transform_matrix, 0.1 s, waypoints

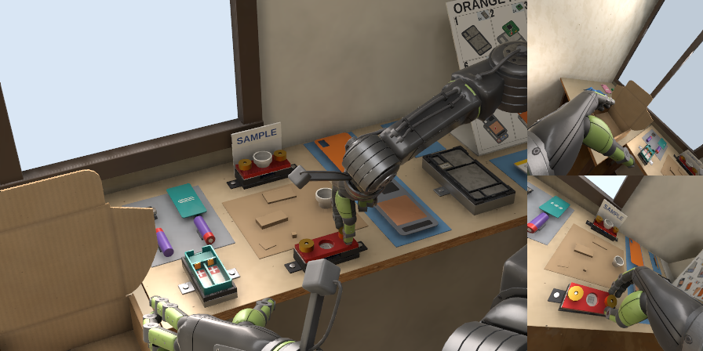R 483 -29 46, 0 0 -100, 80 -61 0, 24, tips 16 26 125, 24 64 125, 6 66 124, -10 42 56, -22 42 51. L 275 405 289, 76 -53 -38, -60 -79 -9, 96, tips 15 12 123, 21 -106 124, 4 -106 125, -13 -107 122, -28 -104 102. Base. Camera -271 795 900, 63 -54 -56, -67 -74 -4
right matrix: 0.606 0.795 0.002 0.483 0.795 -0.606 -0.002 -0.029 -0.001 0.003 -1.000 0.046; gripper: 0.024; thumb: 0.016 0.026 0.125; index: 0.024 0.064 0.125; middle: 0.006 0.066 0.124; ring: -0.010 0.042 0.056; little: -0.022 0.042 0.051
left matrix: 0.256 -0.599 0.759 0.275 -0.302 -0.795 -0.526 0.405 0.918 -0.095 -0.384 0.289; gripper: 0.096; thumb: 0.015 0.012 0.123; index: 0.021 -0.106 0.124; middle: 0.004 -0.106 0.125; ring: -0.013 -0.107 0.122; little: -0.028 -0.104 0.102
base: 0.000 0.000 0.000

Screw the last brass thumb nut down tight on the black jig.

right matrix: 0.244 0.970 -0.007 0.483 0.970 -0.244 0.002 -0.029 0.000 -0.007 -1.000 0.045; gripper: 0.026; thumb: 0.015 0.026 0.124; index: 0.024 0.066 0.125; middle: 0.006 0.068 0.124; ring: -0.010 0.041 0.056; little: -0.021 0.041 0.052
left matrix: 0.255 -0.599 0.759 0.275 -0.303 -0.795 -0.526 0.405 0.918 -0.096 -0.384 0.289
